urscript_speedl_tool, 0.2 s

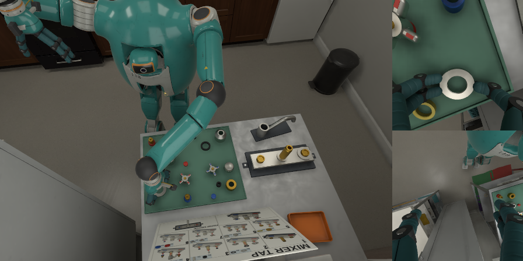R -484 489 572, 0 100 0, 99 0 -13, 126, tips 0 -75 146, 12 74 147, -12 74 147. L -155 867 237, -1 100 0, -38 0 -93, 48, tips 0 33 132, 12 -32 132, -12 -32 132. Base. Camera 877, -1 86 50, 100 1 0

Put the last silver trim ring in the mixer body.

speedl(in_tool([0.000, 0.000, 0.000, 0.00, 0.00, 0.00]), a=5) # right
rq_move(0) # right
set_thumb([0.000, 0.000, 0.000]) # right
set_index([0.000, 0.000, 0.000]) # right
set_middle([0.000, 0.000, 0.000]) # right
speedl(in_tool([0.000, 0.001, -0.021, 0.00, 0.00, 0.00]), a=5) # left
rq_move(188) # left
set_thumb([0.000, 0.000, 0.000]) # left
set_index([0.000, 0.000, 0.000]) # left
set_middle([0.000, 0.000, 0.000]) # left
set_base([0.000, 0.000, 0.00])
